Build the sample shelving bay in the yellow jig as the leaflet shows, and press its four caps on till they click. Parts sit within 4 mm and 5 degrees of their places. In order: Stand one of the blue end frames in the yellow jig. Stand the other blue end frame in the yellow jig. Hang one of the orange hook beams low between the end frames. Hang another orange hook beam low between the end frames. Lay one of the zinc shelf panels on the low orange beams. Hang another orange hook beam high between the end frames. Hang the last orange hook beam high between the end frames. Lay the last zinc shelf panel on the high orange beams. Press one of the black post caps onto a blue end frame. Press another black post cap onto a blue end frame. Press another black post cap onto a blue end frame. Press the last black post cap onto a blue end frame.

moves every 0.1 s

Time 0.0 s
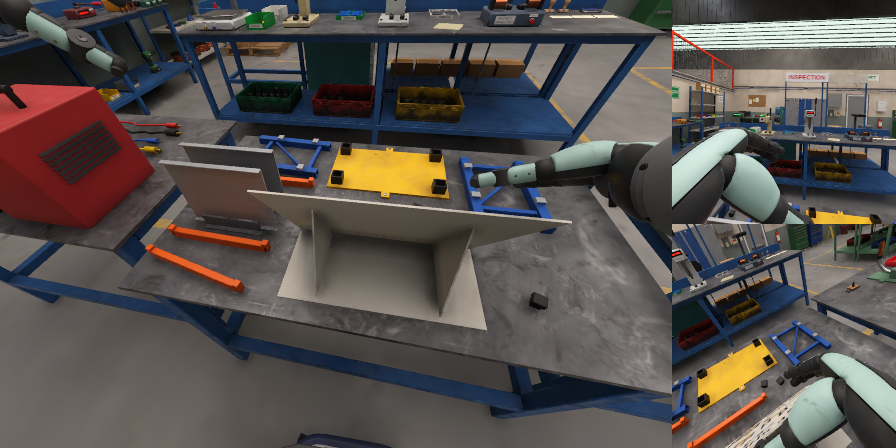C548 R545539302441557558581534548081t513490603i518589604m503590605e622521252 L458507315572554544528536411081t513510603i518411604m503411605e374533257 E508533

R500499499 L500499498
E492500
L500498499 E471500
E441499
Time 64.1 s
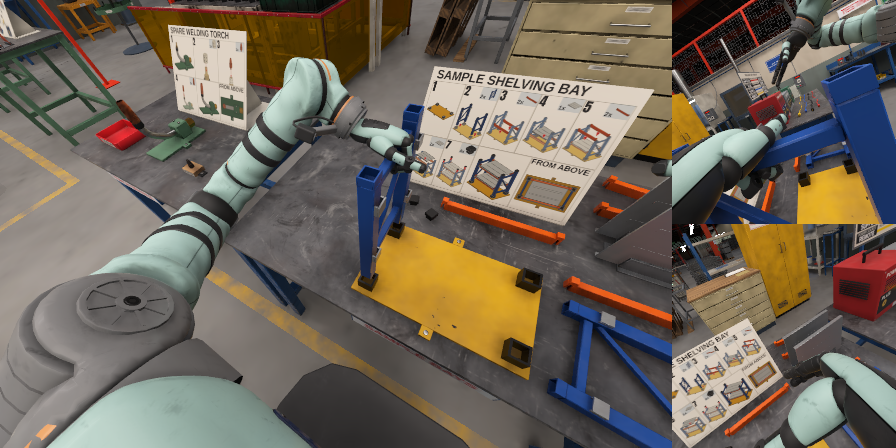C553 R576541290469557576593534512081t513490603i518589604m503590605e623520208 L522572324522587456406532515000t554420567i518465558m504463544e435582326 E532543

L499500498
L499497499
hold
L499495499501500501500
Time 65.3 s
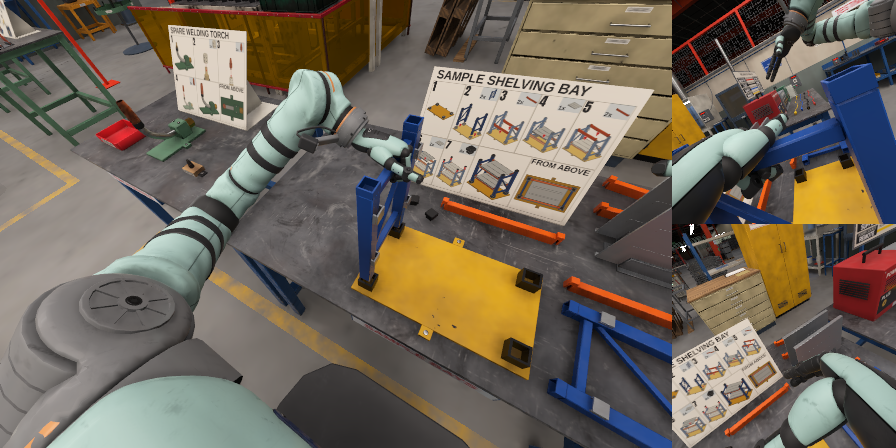C553 R576541290469557576593534512081t513490603i518589604m503590605e623520208 L522576324521588457407531518000t554420567i518465558m504463544e435585325 E532543

L499500499501499500500
hold
hold
L500495499
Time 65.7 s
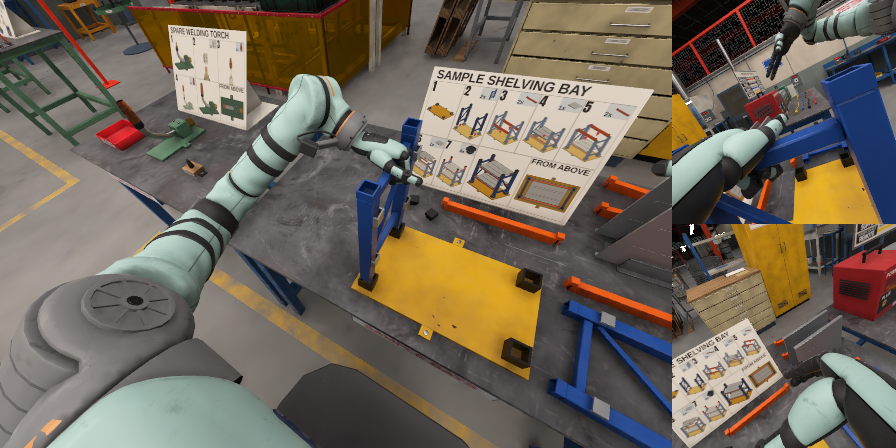C553 R576541290469557576593534512081t513490603i518589604m503590605e623520208 L521577324522588457407532517000t554420567i518465558m504463544e434586324 E532543

hold
hold
hold
hold
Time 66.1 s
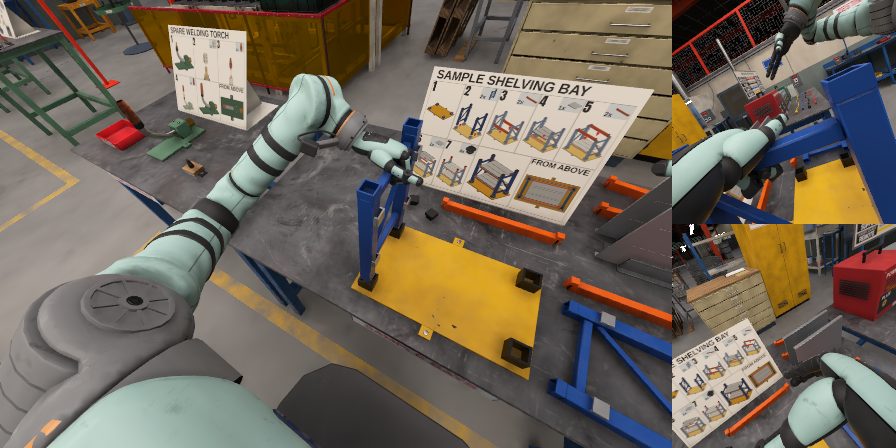C553 R576541290469557576593534512081t513490603i518589604m503590605e623520208 L522577324522588457407532517000t554420567i518465558m504463544e434586324 E532543

L499496500
hold
L499495499
hold
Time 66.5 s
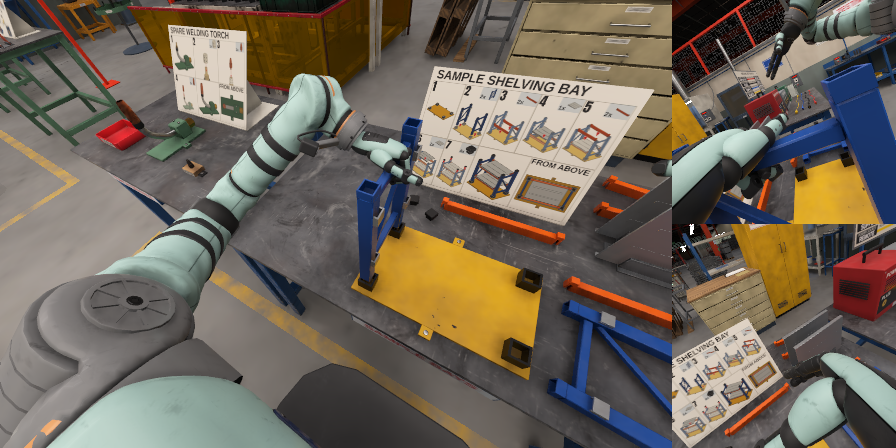C553 R576541290469557576593534512081t513490603i518589604m503590605e623520208 L522577324522588457407532517000t554420567i518465558m504463544e434585324 E532543

hold
hold
hold
L500495498
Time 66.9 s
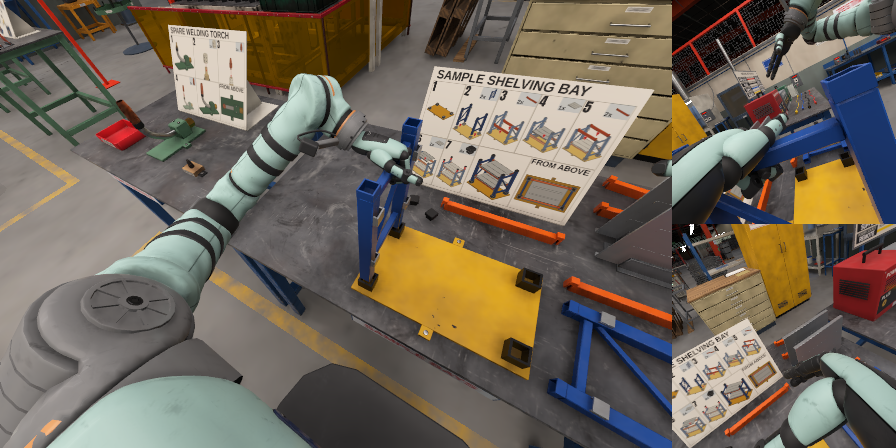C553 R576541290469557576593534512081t513490603i518589604m503590605e623520208 L522577324522588457407532517000t554420567i518465558m504463544e434585324 E532543

hold
L500496498500501501500
L500496498
L500495498
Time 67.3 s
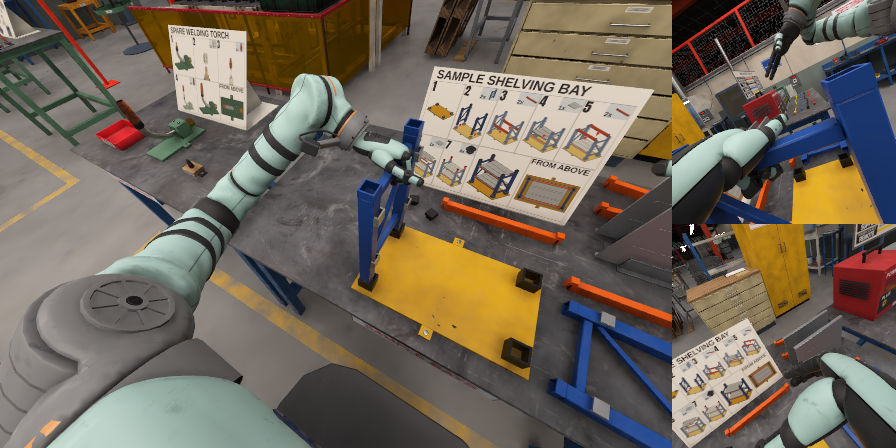C553 R576541290469557576593534512081t513490603i518589604m503590605e623520208 L522577324521588457407531518000t554420567i518465558m504463544e435585324 E532543

hold
hold
hold
L500496499
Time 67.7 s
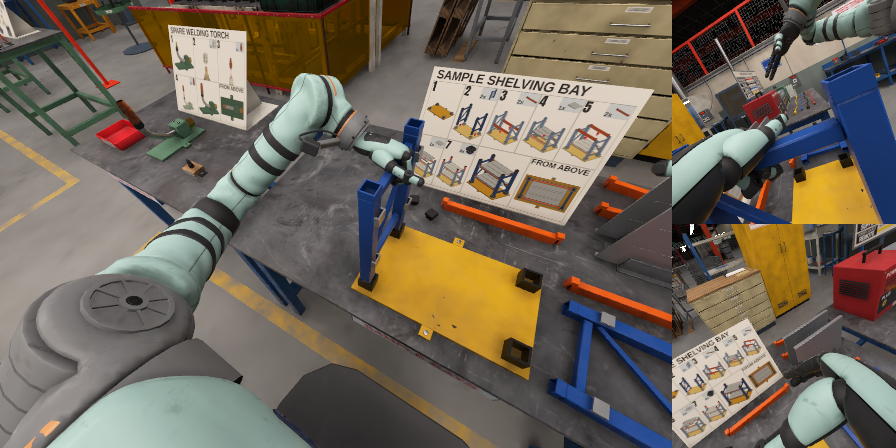C553 R576541290469557576593534512081t513490603i518589604m503590605e623520208 L522577324521588457407531517000t554420567i518465558m504463544e435585324 E532543

L500497499
hold
L500496498
L500496498
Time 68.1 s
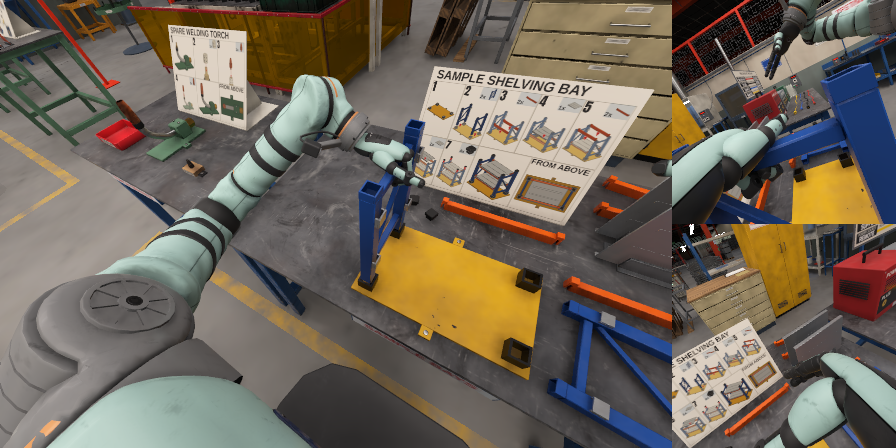C553 R576541290469557576593534512081t513490603i518589604m503590605e623520208 L522578323521588457407531517000t554420567i518465558m504463544e435586324 E532543

hold
L499497499501499500500
L499498499
L500499499
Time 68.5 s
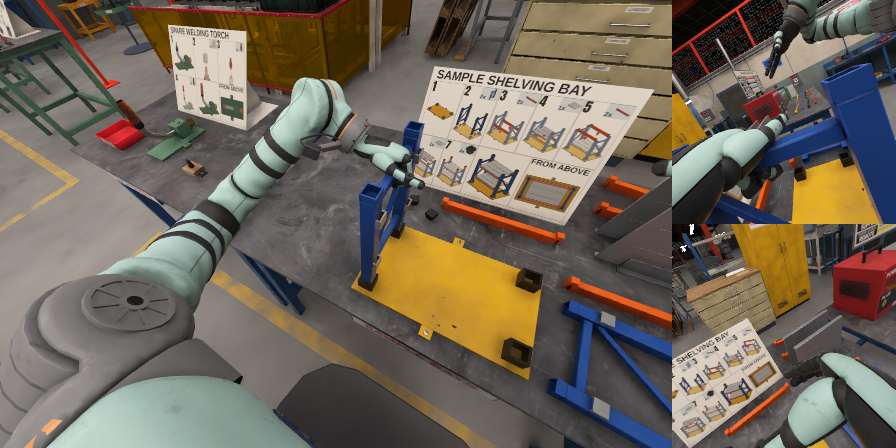C553 R576541290469557576593534512081t513490603i518589604m503590605e623520208 L522579323522588457407532517000t554420567i518465558m504463544e435586324 E532543

L500499499
L499499499
hold
hold
hold
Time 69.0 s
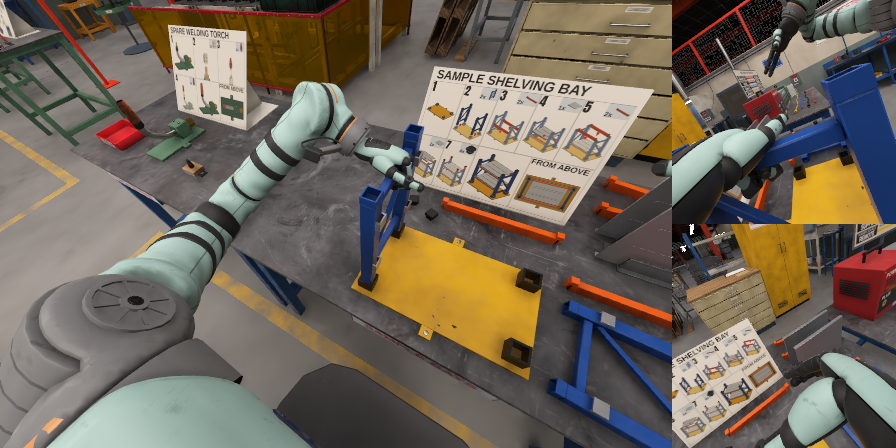C553 R576541290469557576593534512081t513490603i518589604m503590605e623520208 L522580323522588457407532517000t554420567i518465558m504463544e435587323 E532543

L499498499
L499501499
L499502500500501500500
L498503500
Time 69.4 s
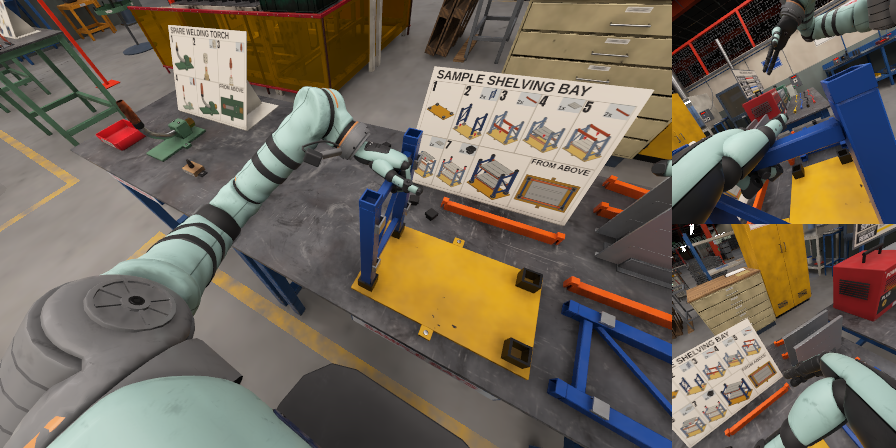C553 R576541290469557576593534512081t513490603i518589604m503590605e623520208 L522582324522587457407532517000t554420567i518465558m504463544e435588322 E532543

L498504500
L498503499500500500500
L498502499
L498501499
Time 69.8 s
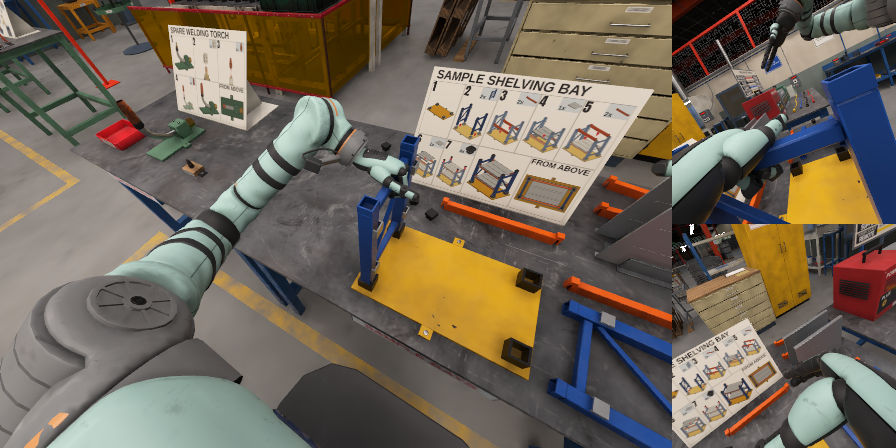C553 R576541290469557576593534512081t513490603i518589604m503590605e623520208 L522585324522587456407533517000t554420567i518465558m504463544e434590321 E532543

L499499499501500500500
hold
hold
L500500498500500500500i500499497m501499499
Li500494513m501501516
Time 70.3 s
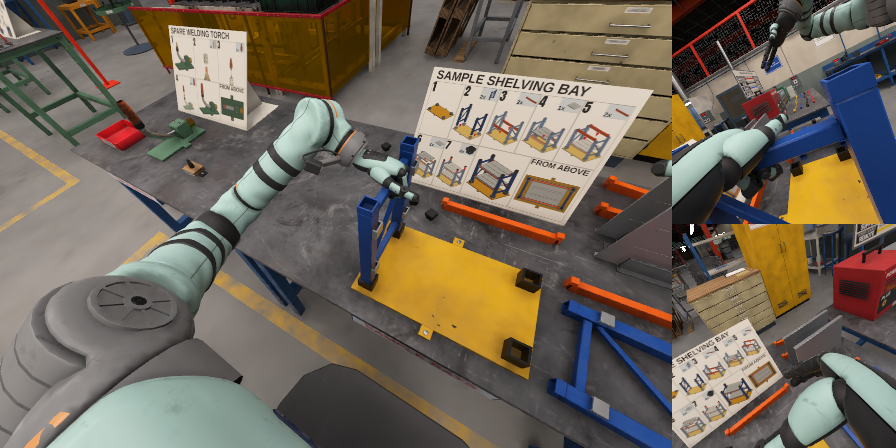C553 R576541290469557576593534512081t513490603i518589604m503590605e623520209 L522586324523587456407533517000t554420567i518465559m504464544e434591321 E532543

Li501476527m500489538
Li501469527m500466547
Lm499462533
Li501485505m500475512
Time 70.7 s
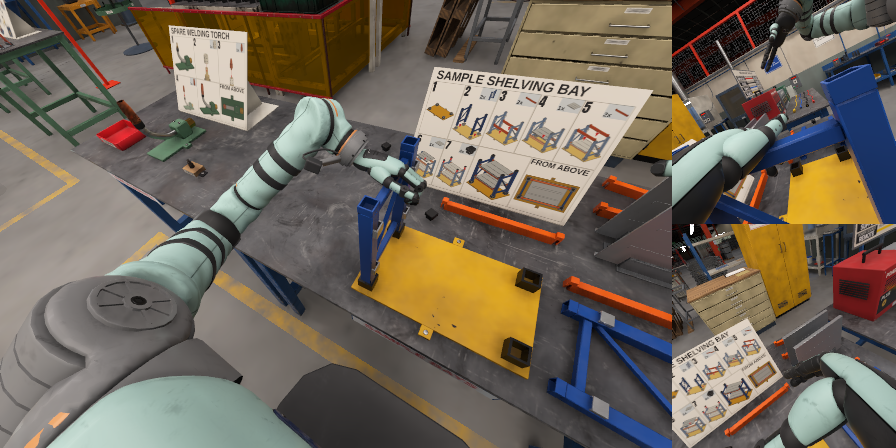C553 R576541290469557576593534512081t513490603i518589604m503590605e623520209 L522586324523587456407533517000t554420567i519436588m504434592e434591321 E532543

Lm500490502
L499501499i500498500
L498498499e503503499
L497494499
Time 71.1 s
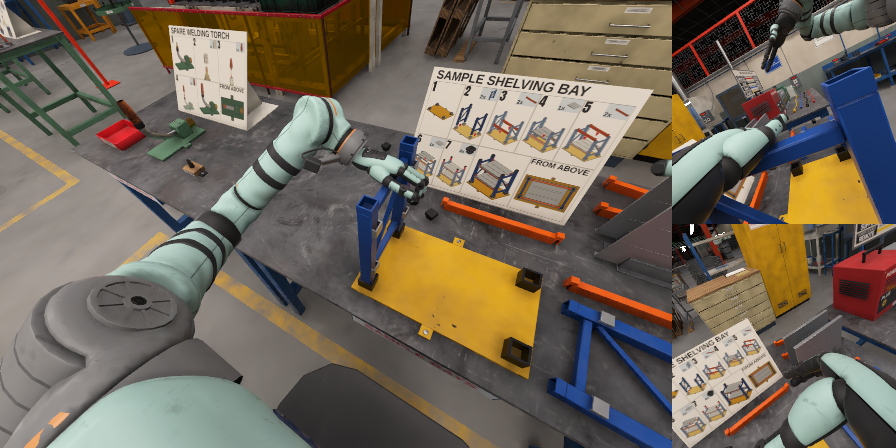C553 R576541290469557576593534512081t513490603i518589604m503590605e623520209 L521585324523587456407533517000t554420567i519433588m504429593e434591321 E532543

L495487500
L492479501
L490475501
L489474501
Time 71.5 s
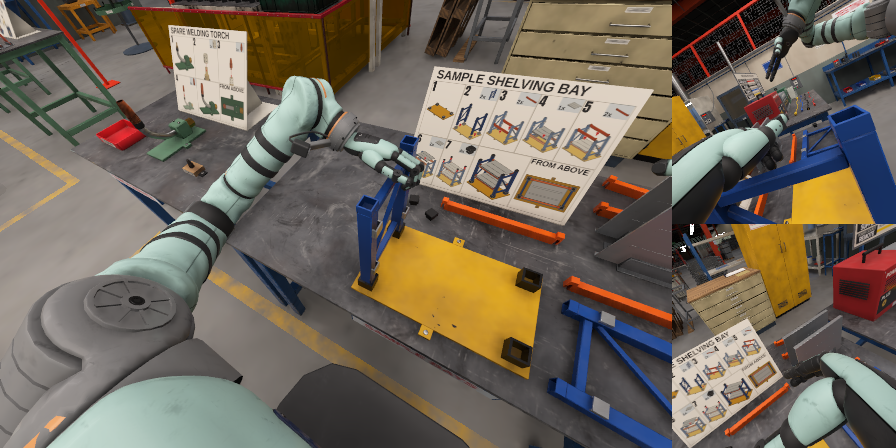C553 R576541290469557576593534512081t513490603i518589604m503590605e623520209 L518578325523587457407533517000t554420567i519433588m504429593e432586323 E532543

L490475501
L491477501
L492481501
L495486500
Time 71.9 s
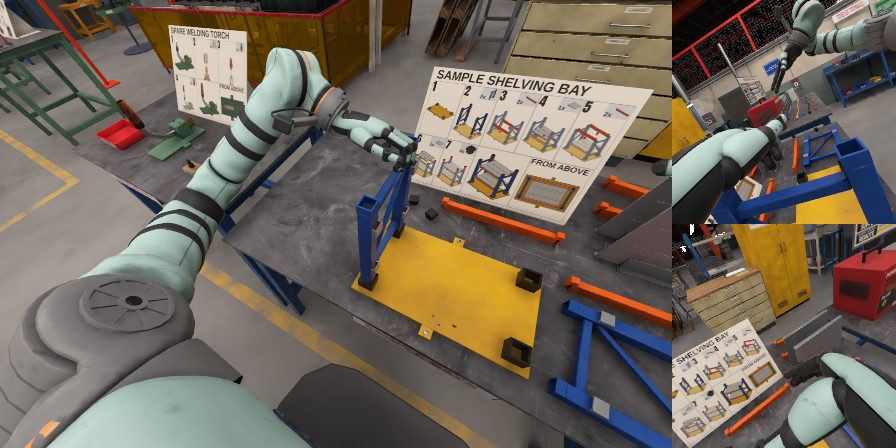C553 R576541290469557576593534512081t513490603i518589604m503590605e623520209 L514568326523587457407533517000t554420567i519433588m504429593e429579326 E532543

L497491499
hold
hold
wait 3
L500499500
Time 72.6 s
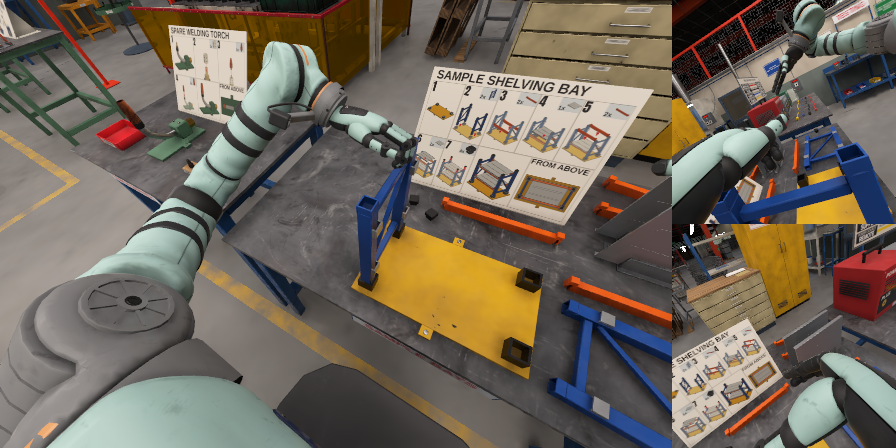C553 R576541290469557576593534512081t513490603i518589604m503590605e623520209 L514566326523587456407533517000t554420567i519433588m504429593e429578326 E532543

hold
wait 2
Lt502502501i500499502m500501500
Lt510518512i499495510m500507498
Lt505544527i496487515m500522490
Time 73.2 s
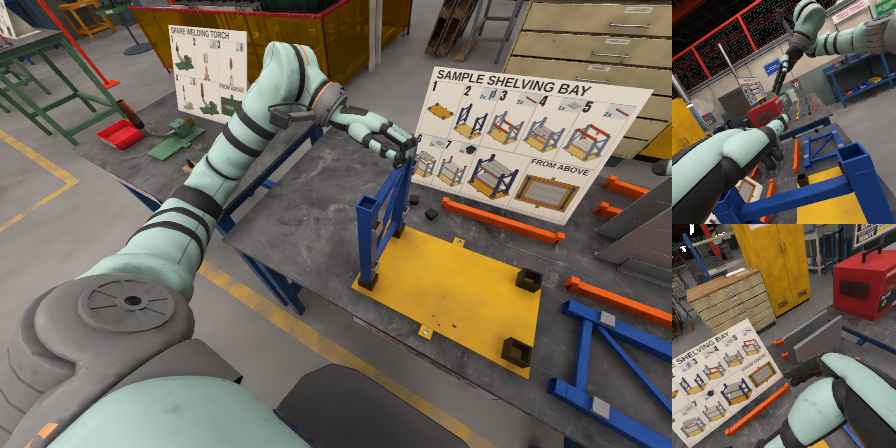C553 R576541290469557576593534512081t513490603i518589604m503590605e623520209 L514566326523587456407533517000t558424570i519430592m504431593e429578327 E532543

Lt482567535i495485513m501529478
Lt453572524i495488506m501524476
Lt455550511i497493501
Lt471528499m501504492
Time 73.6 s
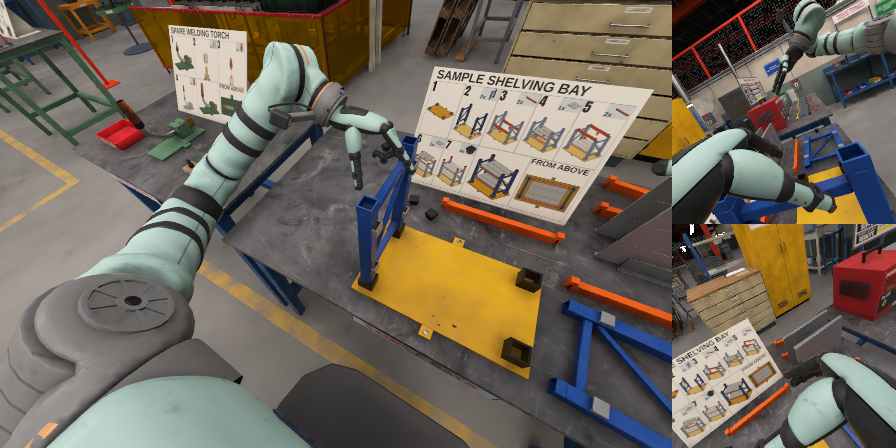C553 R576541290469557576593534512081t513490603i518589604m503590605e623520209 L514566326523587456407533517050t525499606i514413604m505461568e429578327 E532543

Li499498499m501502495
Lt495505498m500501496
R501495495 L499496499t497492501i499505501
R504489489498500499500 L499491499t498485501i500510501
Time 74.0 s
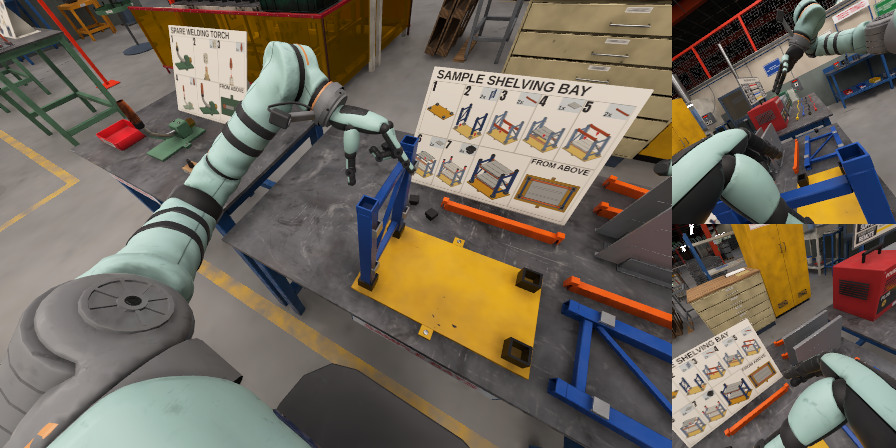C553 R577541290469557576593534512081t513490603i518589604m503590605e623520208 L514566326523587456407533517057t513508604i513415605m505463563e429578327 E532543

R510482480496500498500 L500490498t499485501i500512500
R517476471494500498500 L500494498t500489500
R523474466492499499500 Lt500496500i500507499
R528477465493499501500 Lt500497500
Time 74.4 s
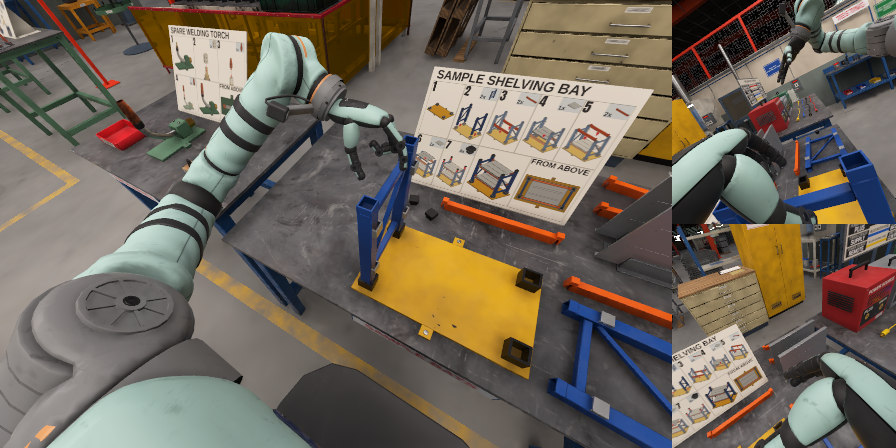C553 R584532278470564571594533510081t513490603i518589604m503590605e622517193 L514564326523587456407533517035t513493605i513428605m505463562e429576327 E532543

R531482465496499502500 Lt501489499i501510500m500500499
R534488465501499502500 Lt500499500i500501500m501500500
R536493465506500501500 Lt500501500
R536498464509501500500e456503427
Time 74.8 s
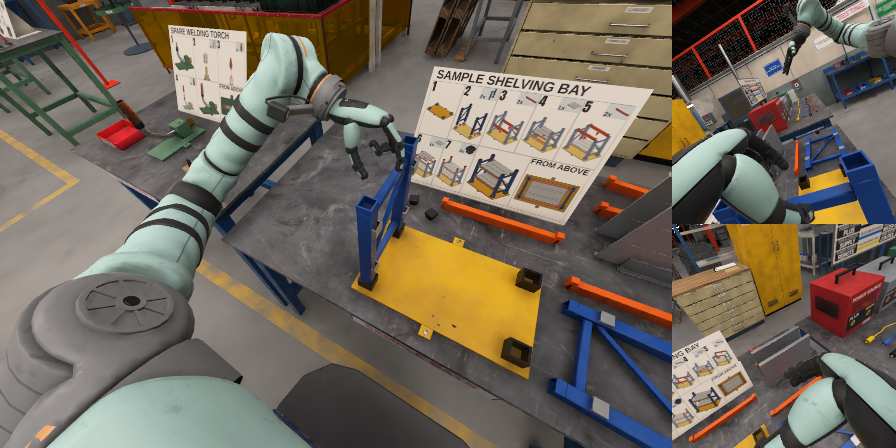C553 R598527263468562571593535511081t513490603i518589604m503590605e612518163 L514564326523587456407533517029t513489605i513432605m506463562e429576327 E532543

R534502464508502500500e456507441 Le504503500
R531505467504502500500e464510459 Lm499500500
R525506474501501499500e475509475
R517504482
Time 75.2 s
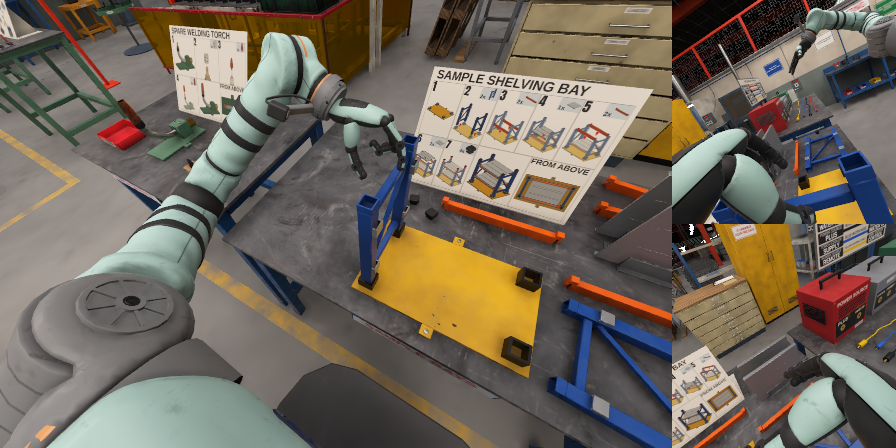C553 R612529250469557576593534513081t513490603i518589604m503590605e595521143 L514564326523587456407533517031t513491605i513431605m505463562e430577328 E532543

R509502489
R502500495
hold
hold
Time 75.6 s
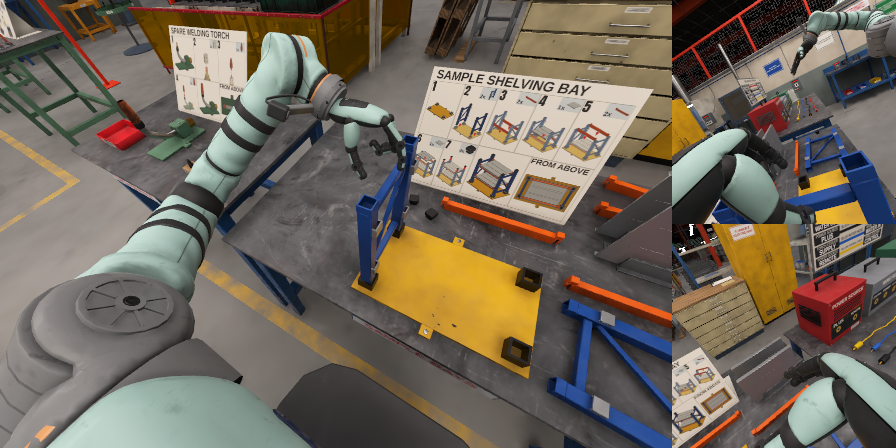C553 R615530247469557576593534512081t513490603i518589604m503590605e593522141 L514564326523587456407533517031t513491605i513431605m505463562e430577328 E532543

hold
hold
hold
R499498498
R498497498
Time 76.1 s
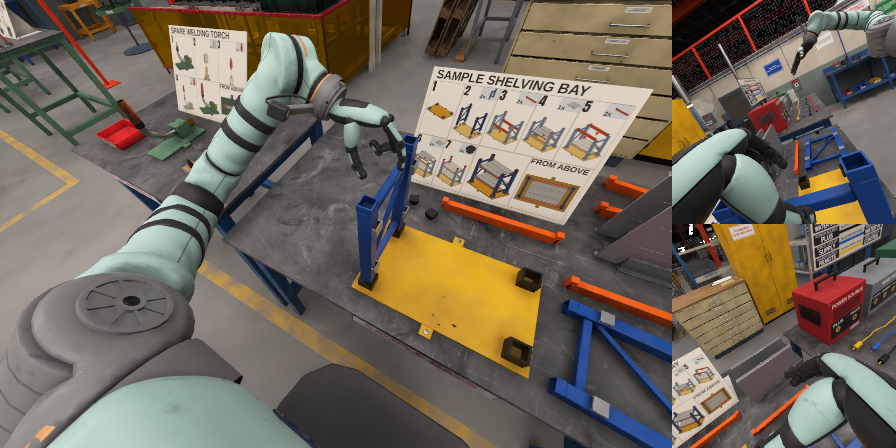C553 R614530247470557576593534512081t513490603i518589604m503590605e593522141 L514564326523587456407533517031t513491605i513431605m505463562e430577328 E532543

hold
hold
hold
B499497500
B496490500
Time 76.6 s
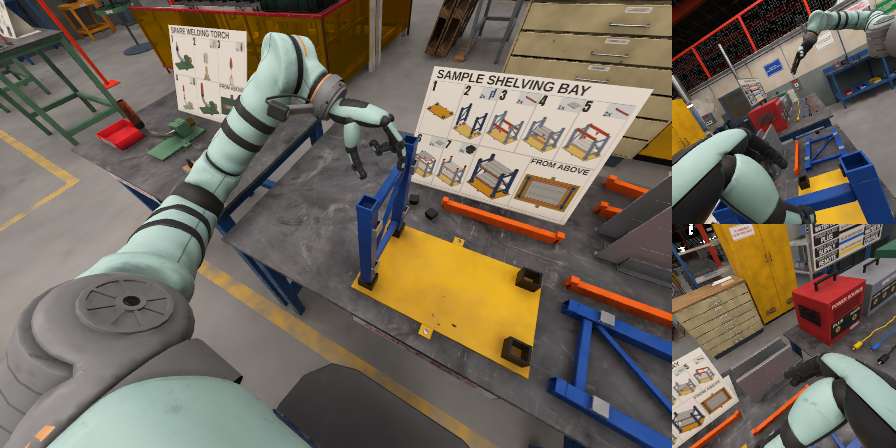C553 R614529247470557576593534512081t513490603i518589604m503590605e593522140 L514564326523587456407533517031t513491605i513431605m505463562e430577327 E532543

R501499498 L500498498500500500500 B491480500
B486469501
B482460501
B479453500
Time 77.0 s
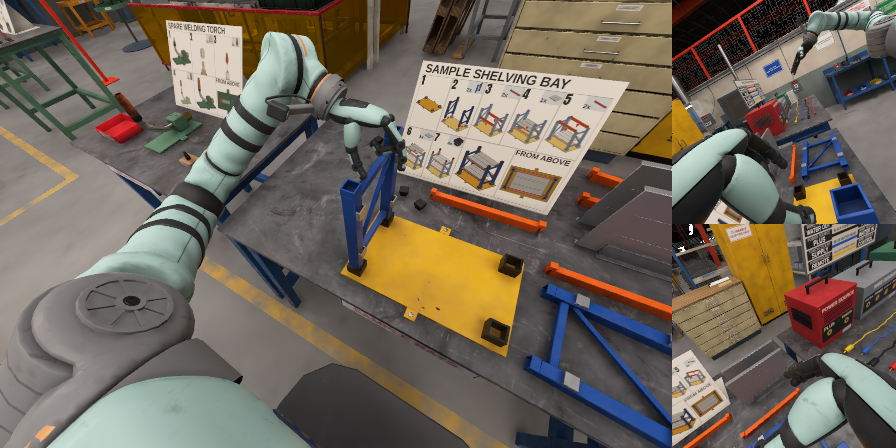C553 R615529246470557576593534512081t513490603i518589604m503590605e593522139 L514564326523587456407533517031t513491605i513431605m505463562e431577327 E532543

B476447500
B474443501
B474442501
B475443501
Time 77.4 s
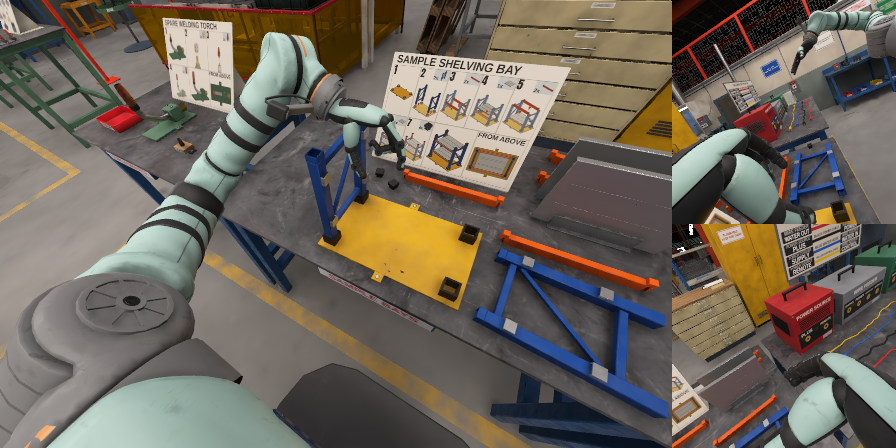C553 R614529247470557576593534512081t513490603i518589604m503590605e593522141 L514564326523587456407533517031t513491605i513431605m505463562e430577328 E532543

B476446501
B477450501
B481457501
B485465500
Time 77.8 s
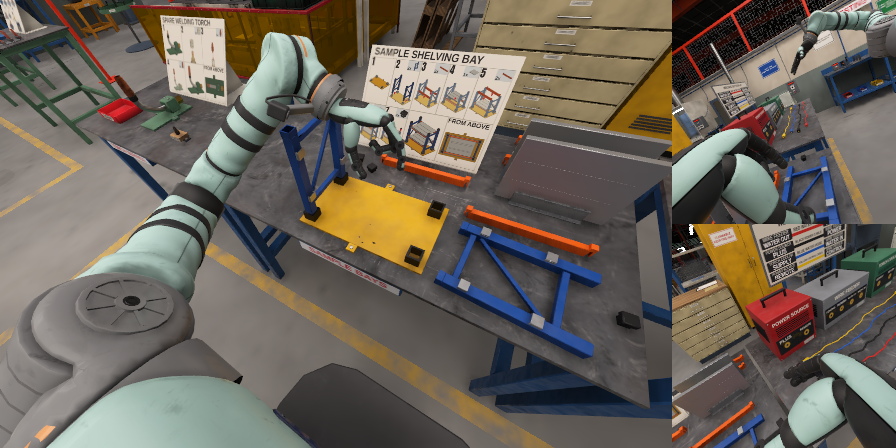C552 R614530247469557576593534512081t513490603i518589604m503590605e592522142 L514563327523587456407533517031t513491605i513431605m505463562e429577329 E532543

B489475500
B493485500
hold
hold
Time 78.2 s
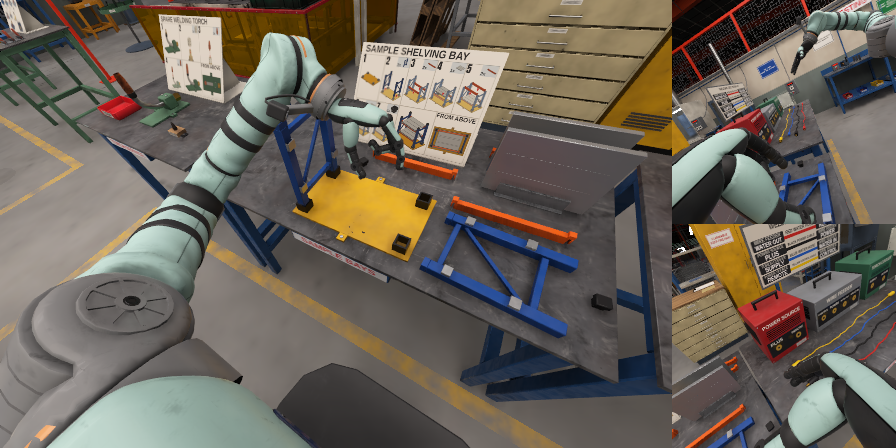C552 R614530247469557576593534512081t513490603i518589604m503590605e592522142 L514564327523587456407533517031t513491605i513431605m505463562e429577329 E532543

hold
hold
hold
hold
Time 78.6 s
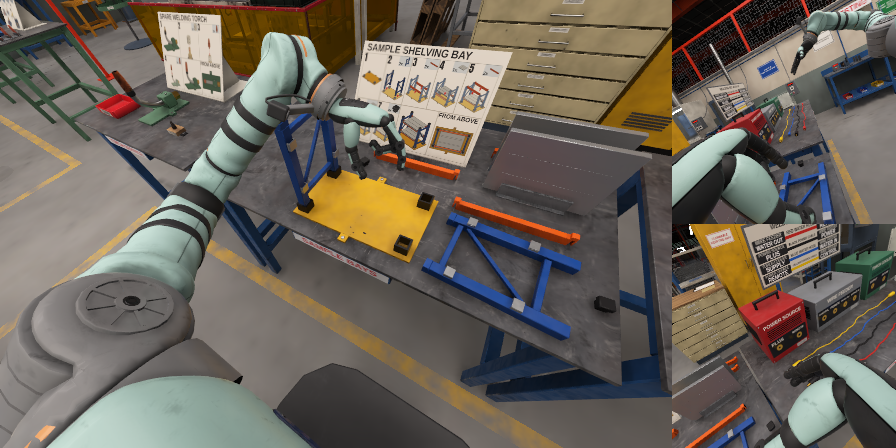C553 R614529247470557576593534512081t513490603i518589604m503590605e593522141 L514564326523587456407533517031t513491605i513431605m505463562e430577327 E532543

hold
hold
L498500501500497501500
L497501502500493502500
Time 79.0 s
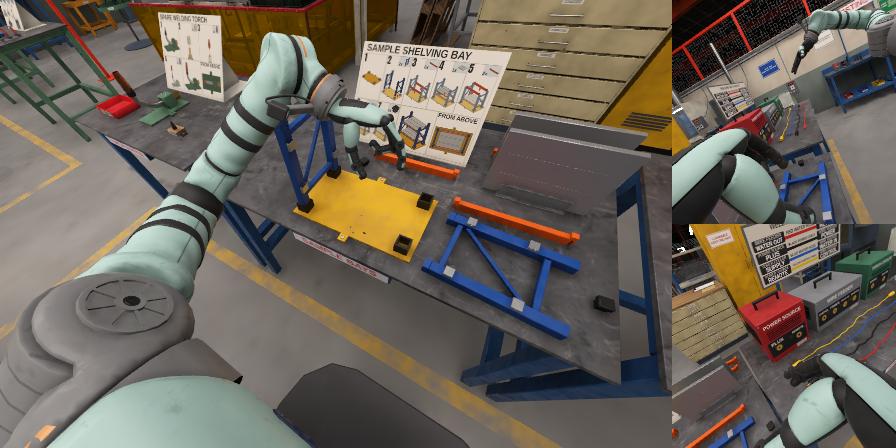C553 R614529247470557576593534512081t513490603i518589604m503590605e593522141 L514564326523587457407532516031t513491605i513431605m505463562e429577327 E532543

L496504505500488503500
L496507507499485505500
L498512507499483506500
L501516506500483505500
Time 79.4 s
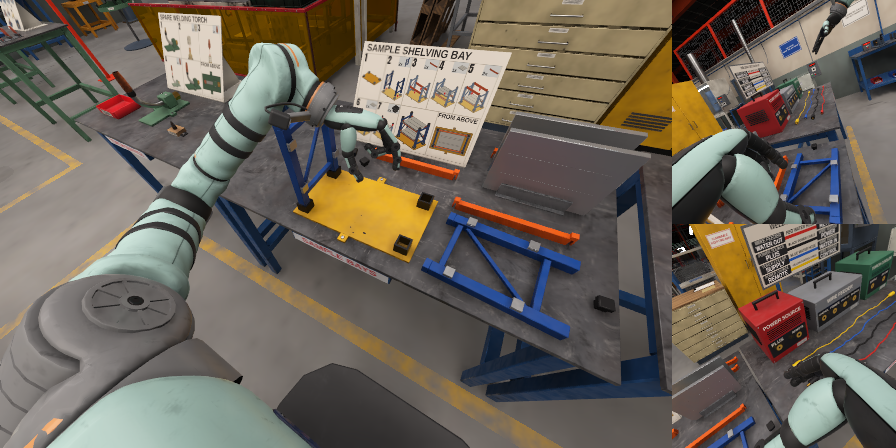C553 R614529247470557576593534512081t513490603i518589604m503590605e593522141 L513568330526588461403526495031t513491605i513431605m505463562e424577325 E532543

L504519504500483505500
L508521502500482505500e497509494
L511524499499482505500e502511495
L514526496499483506500e504511496
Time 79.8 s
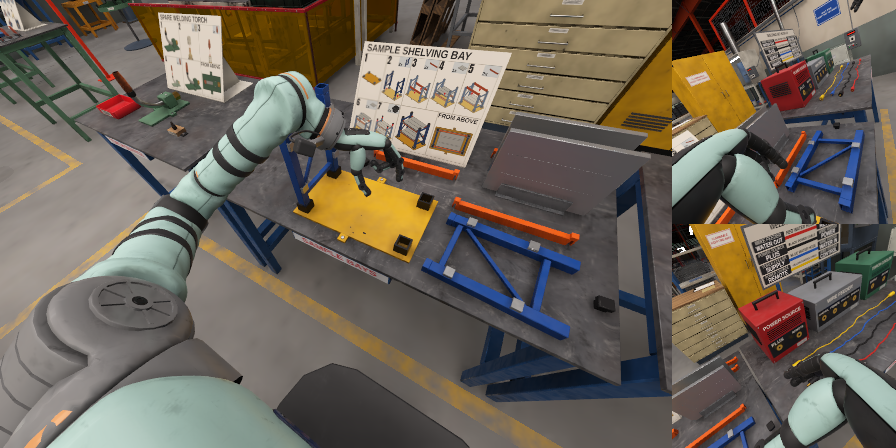C553 R614529247470557576593534512081t513490603i518589604m503590605e593522141 L517578331528590467407518469031t513491605i513431605m505463562e422581323 E532543

L517529494500483506500e509511498
L520531492500483505500e513514498
L523533489500483505500e520518498
L525534486500483505500e526521496
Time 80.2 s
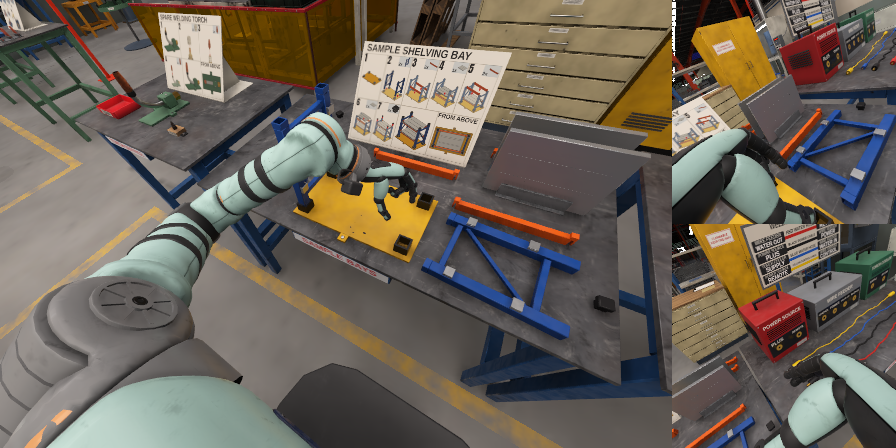C553 R614530247470557576593534512081t513490603i518589604m503590605e593522141 L524591329528592473415510448031t513491605i513431605m505463562e427587322 E532543

L527536484500483505500e532524494
L528537483500483506500e536526491
L527535483500484505500
L524532484500486504500
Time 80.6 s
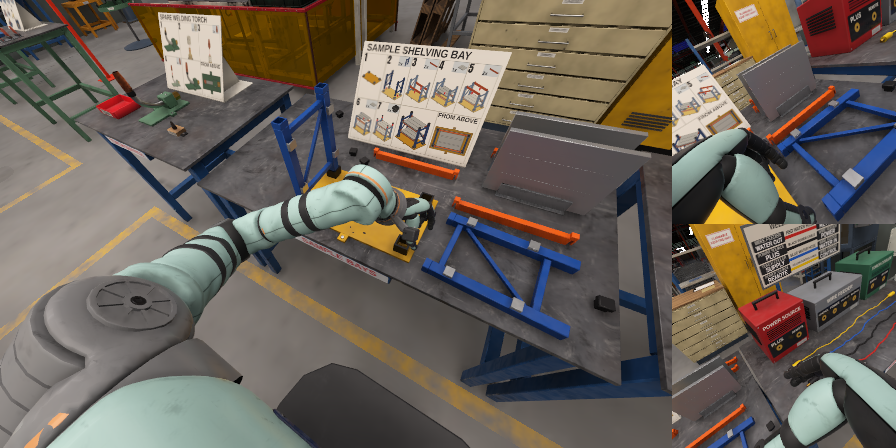C553 R614529247470557576593534512081t513490603i518589604m503590605e593522141 L538609321526594480433503426031t513491605i513431605m505463562e441597318 E532543

L516524489500489504500
L508515494500493503500
L503507497500497501500
hold
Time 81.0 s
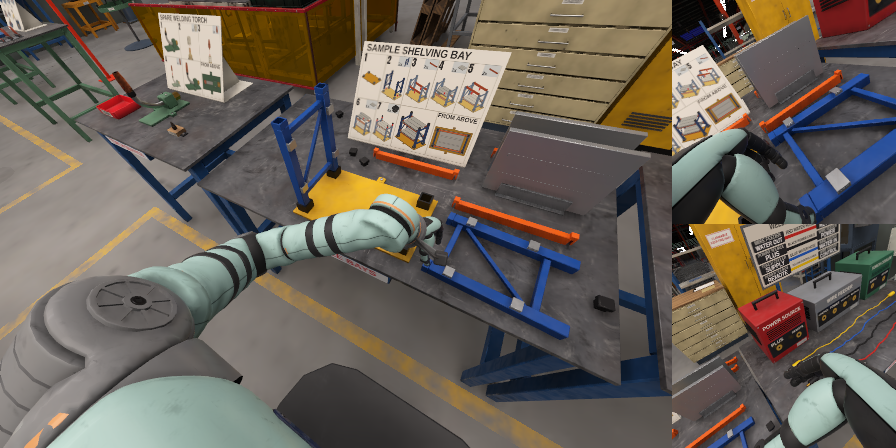C553 R614530247470557576593534512081t513490603i518589604m503590605e593522141 L543617318524595482442500419031t513491605i513431605m505463562e448602314 E532543

hold
L499498499
L499499499
L499504499
L500510498
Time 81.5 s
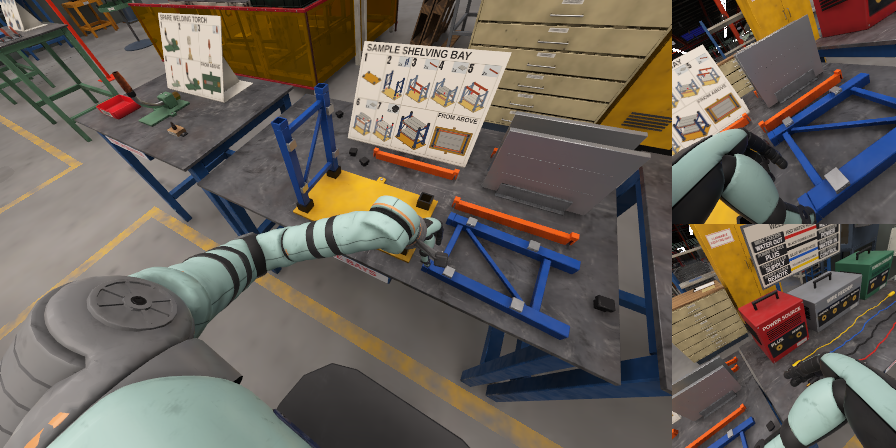C553 R614529247469557576593534512081t513490603i518589604m503590605e593522141 L543618318525595482442500419031t513491605i513431605m505463562e448603313 E532543

L501517497
L502522497501499500500
L502523497
L502522497
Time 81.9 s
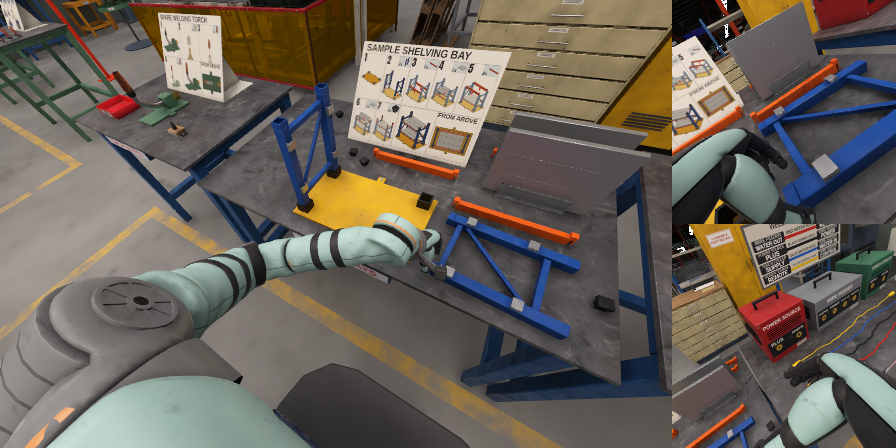C553 R614529247470557576593534512081t513490603i518589604m503590605e593522141 L544628317524595483443500418031t513491605i513431605m505463562e447606310 E532543

L501515498
L500509499
L499504499
hold
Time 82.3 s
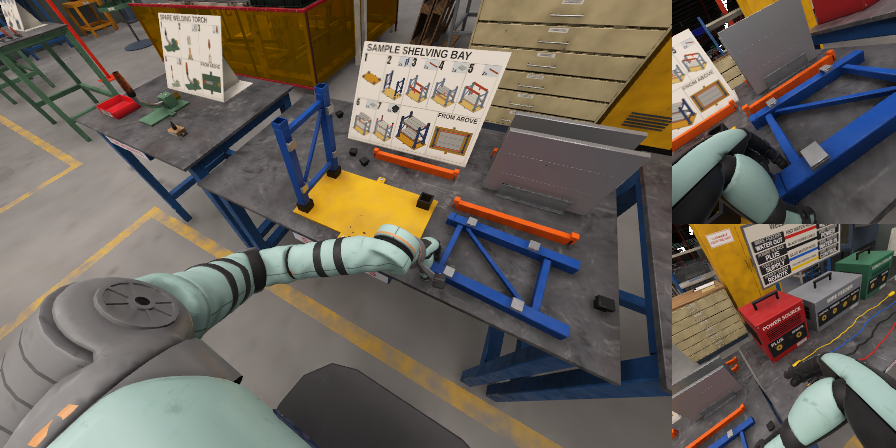C553 R614529247469557576593534512081t513490603i518589604m503590605e593522141 L545633317525595483442500418031t513491605i513431605m505463562e447608308 E532543

hold
Lt500497500i500503500
Lt500495500i500505500
Li500505500
Lt500496500i500505500
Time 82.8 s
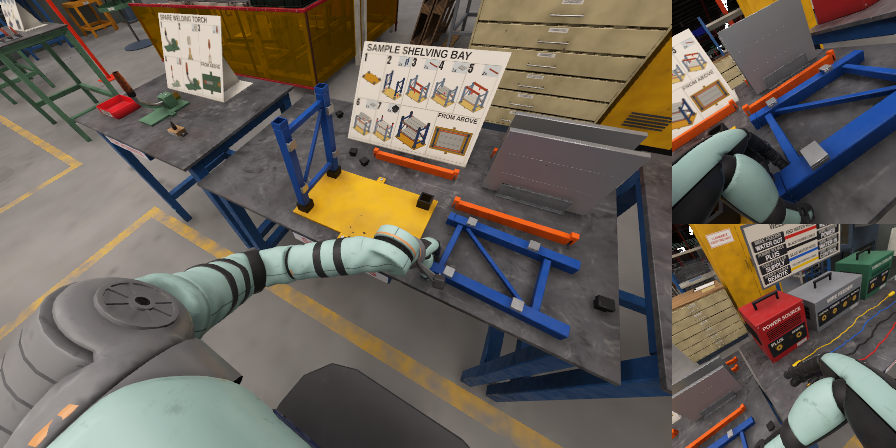C553 R614529247469557576593534512081t513490603i518589604m503590605e593522141 L545633316525595483442500418026t513487605i513435605m505463562e447608308 E532543

Lt500496500i500505500
Lt500496500
Lt500496500i500504500
Lt500496500i500504500
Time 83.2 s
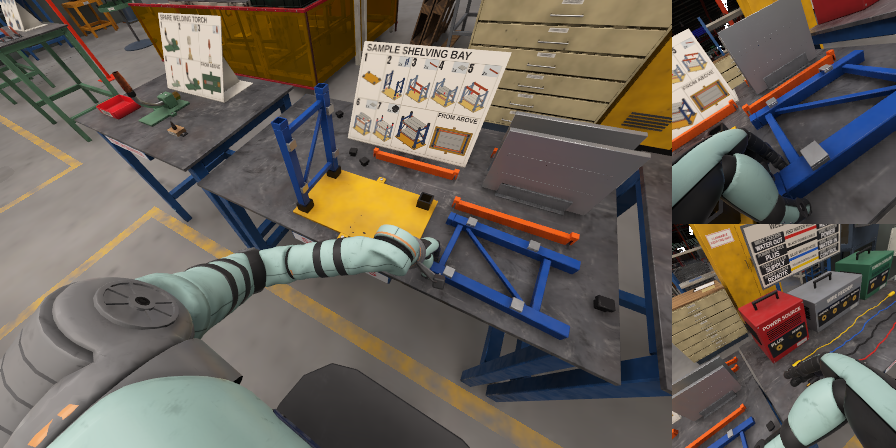C553 R614529247469557576593534512081t513490603i518589604m503590605e593522141 L545633317525595483442500418019t513483605i513439605m505463562e447608308 E532543

Lt500495500i500504500
Lt500495500i500504500
Lt500495500i500499500
Lt500495500i500499500
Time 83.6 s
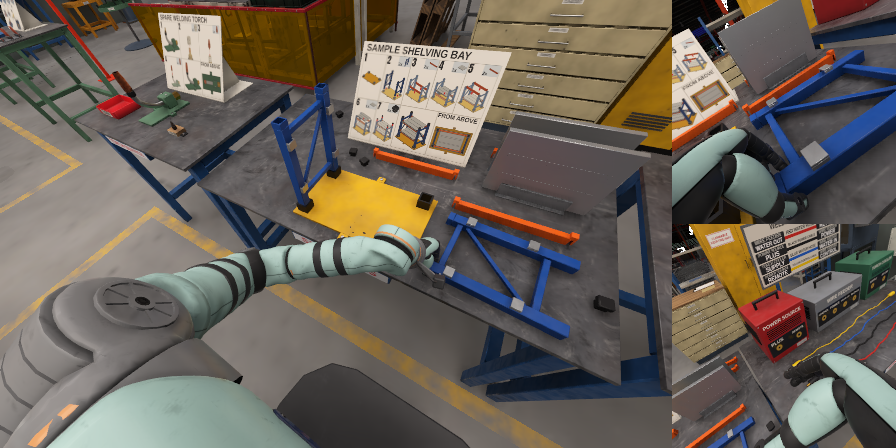C553 R614530247469557576593534512081t513490603i518589604m503590605e593522141 L545633317525595483443500418013t513478605i513441605m505463562e447608308 E532543

Lt500498500
Lt500490497i501512497m500500499
Lt502480492i503522493m500500497
Lt503472487i504529488
L499498500t503473488m500500497
Lm500500497
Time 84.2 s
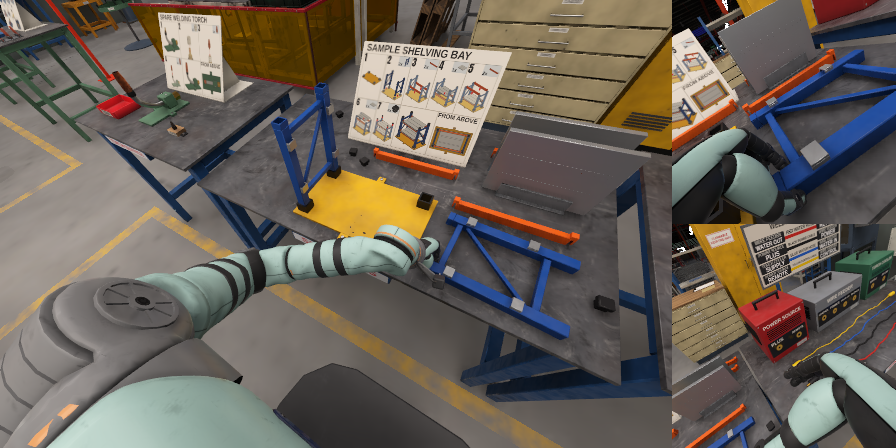C553 R614529247469557576593534512081t513490603i518589604m503590605e593522141 L545633317525595483443500418009t514475604i515443605m505463559e447608308 E532543

hold
Lm501500497
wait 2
L499494500m500500498
L499489500
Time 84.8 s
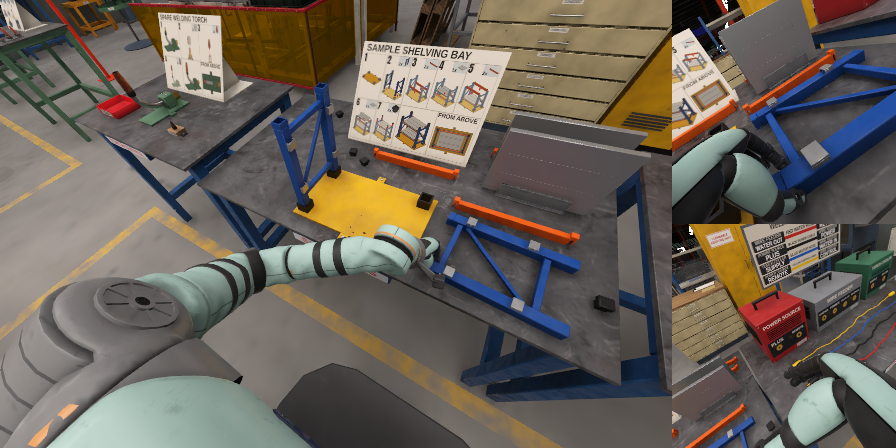C553 R614529247470557576593534512081t513490603i518589604m503590605e593522141 L545633317525595483443500418009t514474604i515443605m506463555e447608308 E532543

L499482500499501499500
L498475500m500499499
L496466501499500499500e502490511
L494460503499500498500e502488514
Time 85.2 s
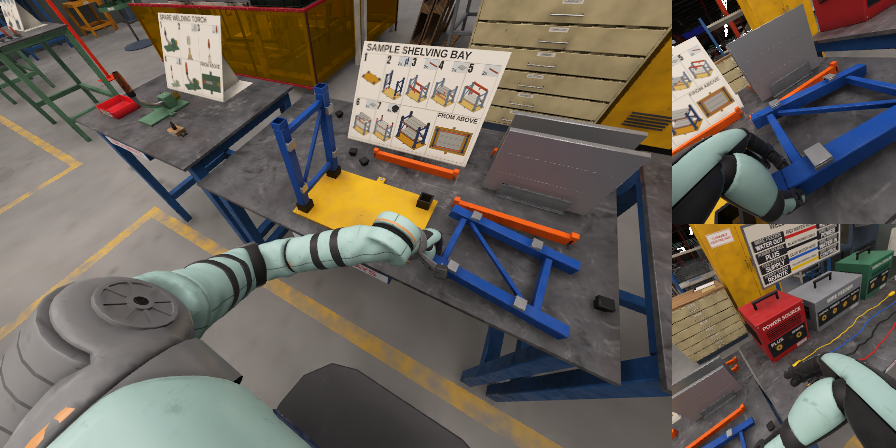C553 R614530247469557576593534512081t513490603i518589604m503590605e592522141 L544623317526595482442500418009t514474604i515443605m506462553e448605311 E532543

L492458503499500498500e502487514
L492457504e504485515
L493456504499500499500e506482517
L495456502499500498500e508481518
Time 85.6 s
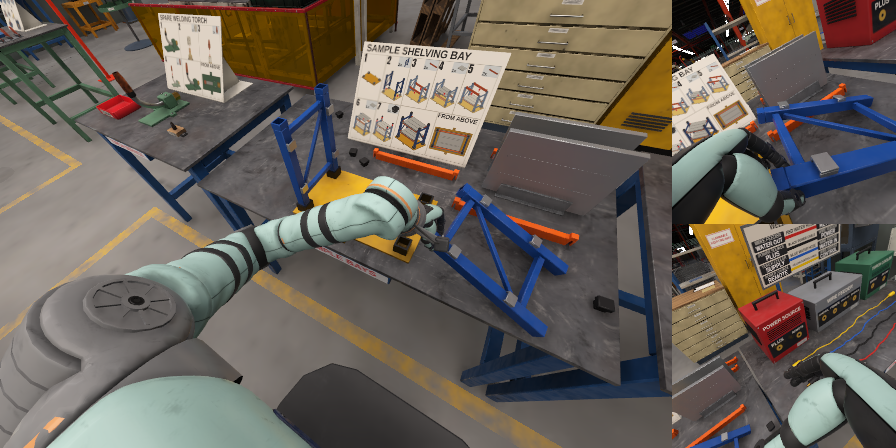C553 R614530247469557576593534512081t513490603i518589604m503590605e593522141 L541605319528594481442500418009t512474604i515443605m506462553e450599317 E532543

L500456498499500498500e513480517
L506457495499500498500t506474488e519477517
L513461490499500498500
L519465485499500498500
